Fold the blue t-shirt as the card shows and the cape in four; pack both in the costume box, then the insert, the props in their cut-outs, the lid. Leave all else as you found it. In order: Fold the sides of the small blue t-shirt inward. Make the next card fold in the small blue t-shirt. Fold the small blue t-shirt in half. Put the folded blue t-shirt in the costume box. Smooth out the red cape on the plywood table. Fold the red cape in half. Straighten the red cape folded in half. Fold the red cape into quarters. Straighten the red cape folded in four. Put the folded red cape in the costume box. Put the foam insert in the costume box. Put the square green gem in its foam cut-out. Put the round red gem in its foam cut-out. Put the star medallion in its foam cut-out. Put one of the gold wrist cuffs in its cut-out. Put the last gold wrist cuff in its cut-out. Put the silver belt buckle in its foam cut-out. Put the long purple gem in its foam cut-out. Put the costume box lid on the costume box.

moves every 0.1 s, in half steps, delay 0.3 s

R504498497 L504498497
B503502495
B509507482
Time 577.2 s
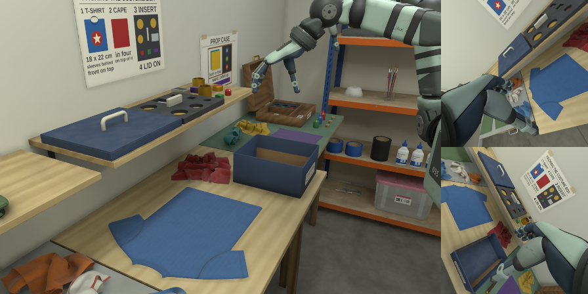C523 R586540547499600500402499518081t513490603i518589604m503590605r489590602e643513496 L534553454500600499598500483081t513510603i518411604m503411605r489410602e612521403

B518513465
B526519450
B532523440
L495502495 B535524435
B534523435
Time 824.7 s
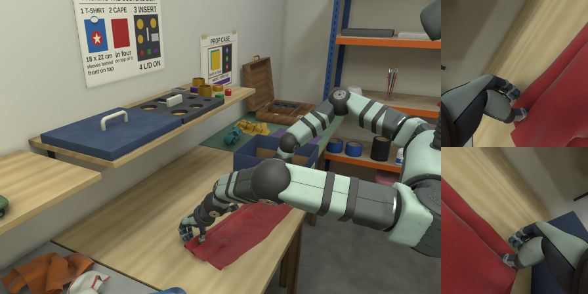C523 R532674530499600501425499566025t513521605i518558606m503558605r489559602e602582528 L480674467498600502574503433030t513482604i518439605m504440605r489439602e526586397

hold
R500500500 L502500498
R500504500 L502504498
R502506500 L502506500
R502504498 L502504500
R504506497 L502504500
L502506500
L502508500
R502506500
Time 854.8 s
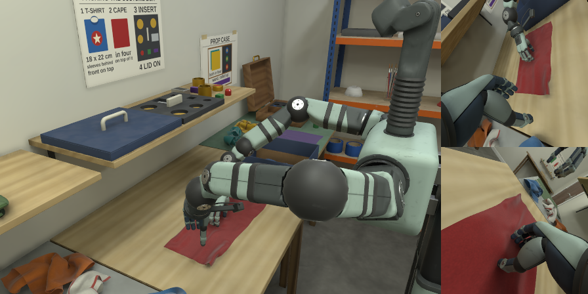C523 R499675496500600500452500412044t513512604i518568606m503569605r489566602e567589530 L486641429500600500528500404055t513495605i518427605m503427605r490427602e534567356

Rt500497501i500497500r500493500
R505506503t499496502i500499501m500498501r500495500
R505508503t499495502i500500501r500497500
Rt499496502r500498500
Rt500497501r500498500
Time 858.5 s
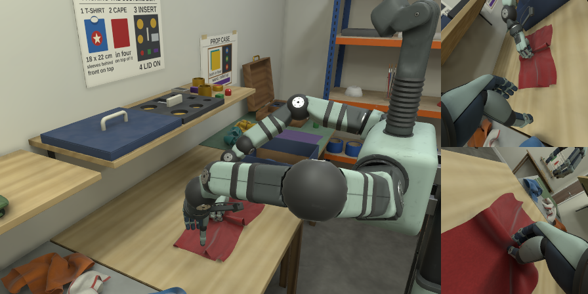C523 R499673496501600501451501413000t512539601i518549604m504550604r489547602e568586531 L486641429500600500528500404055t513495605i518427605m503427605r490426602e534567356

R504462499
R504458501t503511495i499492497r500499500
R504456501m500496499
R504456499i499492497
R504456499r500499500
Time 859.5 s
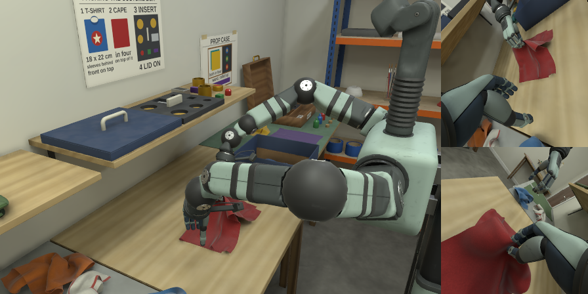C523 R500651495500600501451501413000t511538602i518548605m504549604r489545602e573572531 L486641429500600500528500404055t513495605i518427605m503427605r490426602e534567356

R508456498
R508456498500502500500
R509454496
R509454496500502500500
R511454496
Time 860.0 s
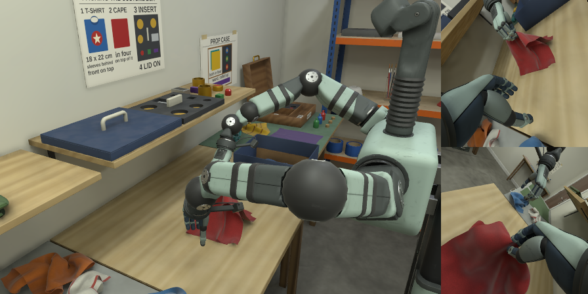C523 R501639495501600501451501413000t511538602i518548605m503548604r489544602e576565531 L486641429500600500528500404055t513495605i518427605m503427605r490427602e534567356

R511454496
R511456496500502500500
R511458496
R511462496e511488502
R511468496e509492502
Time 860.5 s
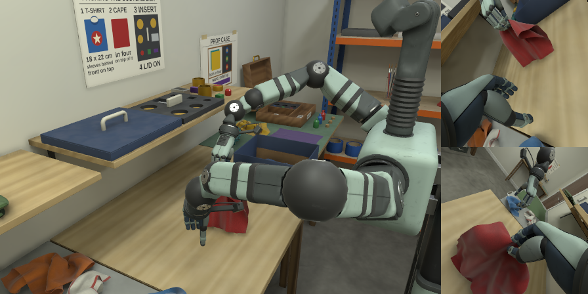C523 R503627493501600501450501414000t511538602i518548605m503548604r489544602e581558530 L486641429500600500528500404055t513495605i518427605m503427605r490426602e534567356

R510472498
R508476498
R506482499500502500500
R506488499
R504492499
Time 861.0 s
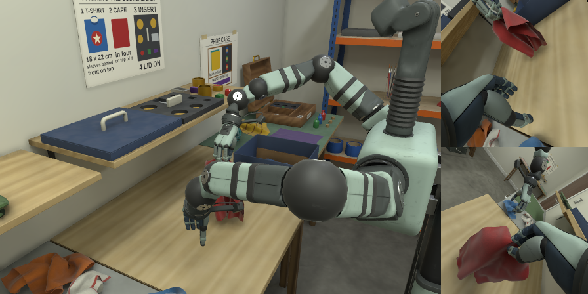C523 R505619492501600501449501414000t511538602i518548605m503548604r489544602e583555530 L486641429500600500528500404055t513495605i518427605m503427605r490426602e534567356

hold
hold
hold
R504498501500500502500
hold
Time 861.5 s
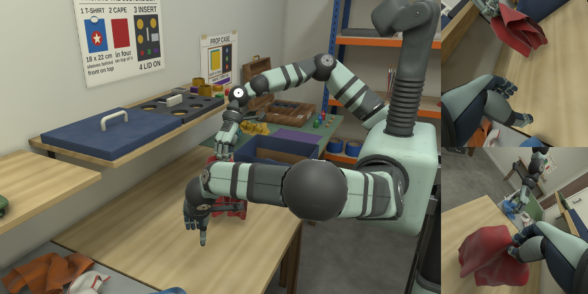C523 R505617492501600501449501414000t511538602i518548605m503548604r489544602e584553530 L486641429500600500528500404055t513495605i518427605m503427605r490427602e534567356

hold
hold
hold
hold
hold
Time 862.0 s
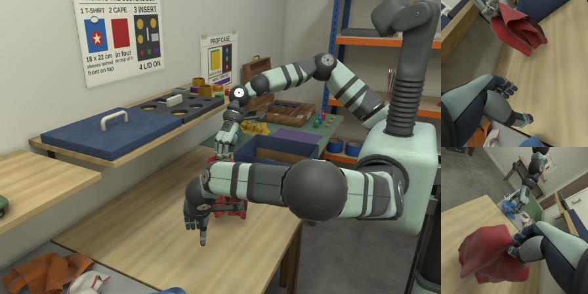C523 R505617492501600501449501414000t511538602i518548605m503548604r489544602e585553530 L486641429500600500528500404055t513495605i518427605m503427605r490426602e534567356

hold
hold
hold
hold
hold
hold
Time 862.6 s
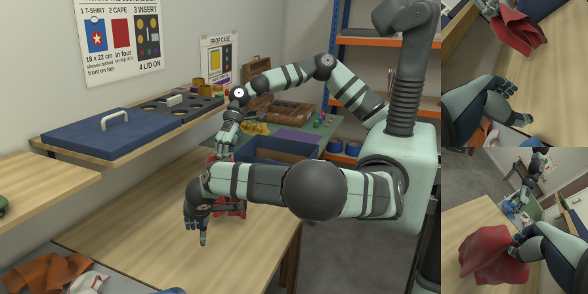C523 R505617492501600501449501414000t511538602i518548605m503548604r489544602e585553530 L486641429500600500528500404055t513495605i518427605m503427605r490426602e534567356

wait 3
R504498501500502500500
R506498499500504500500
R508496498500506500500
R508494498500510500500
R510494500500514500500
R514494497500518502500
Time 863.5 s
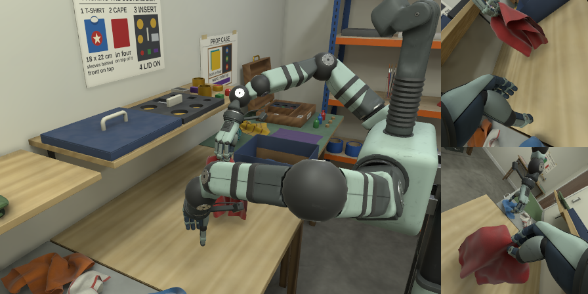C523 R506617492501600501446501416000t511538602i518548605m503548604r489544602e585552530 L486641429500600500528500404055t513495605i518427605m503427605r490426602e534567356

R518492496500522502500
R518492498500526500500
R518492496500528500500
R520492496500530502500
R522494496498530502500
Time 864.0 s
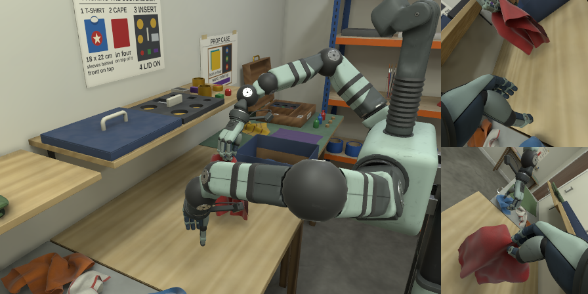C523 R509615491500600501434501425000t511538602i518548605m503548604r489544602e589549531 L486641429500600500528500404055t513495605i518427605m503427605r490427602e534567356

R522494496498530500500
R520494498500530500500
R518496498500530500500
R520496496500530502500e511490494
R520498496500530502500
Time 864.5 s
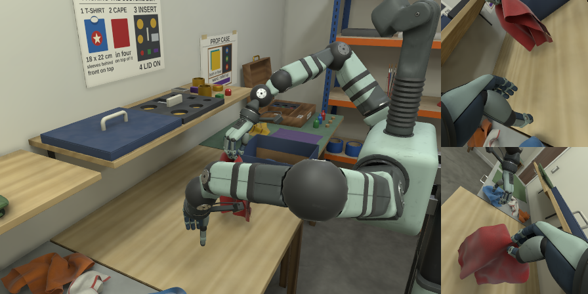C523 R514614490500600500414500449000t511538602i518548605m503548604r489544602e596544531 L486641429500600500528500404055t513495605i518427605m503427605r490427602e534567356

R520498498500530500500
R520500498500530500500
R520500496500530500500
R520500496500530500500
R518500498500530500500
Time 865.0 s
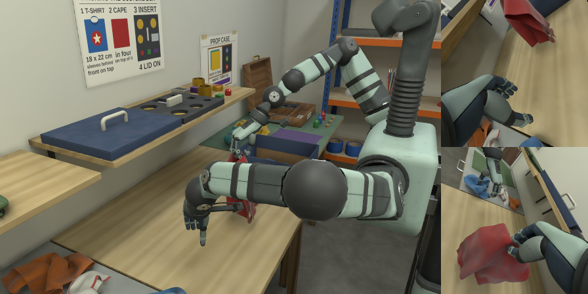C523 R518614489499600500403499476000t511538602i518548605m503548604r489544602e600540528 L486641429500600500528500404055t513495605i518427605m503427605r490427602e534567356

R518502500500530500500
R520502498502530500500
R520502498502530500500
R518502498500530500500
R516504499500528500500
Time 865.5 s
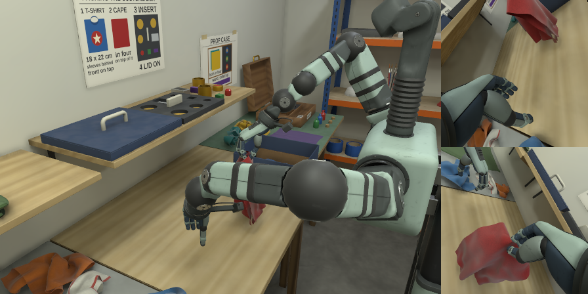C523 R522614488499600500400499502000t511538602i518548605m503548604r489544602e601537522 L486641429500600500528500404055t513495605i518427605m503427605r490427602e534567356

R514502499500524500500
R512502500500520500500
R513502502500516500500
R511502502500512500500
R508502500500508500500
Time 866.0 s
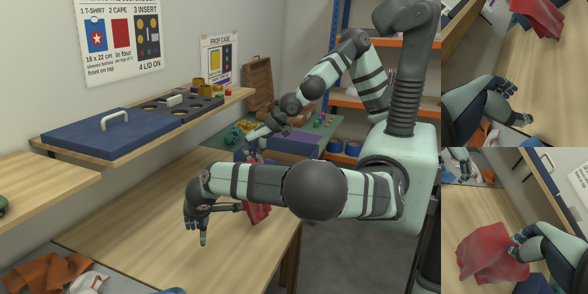C523 R526615487499600500404499527000t511538602i518548605m503548604r489544602e601534514 L486641429500600500528500404055t513495605i518427605m503427605r490427602e534567356

hold
hold
hold
hold
hold
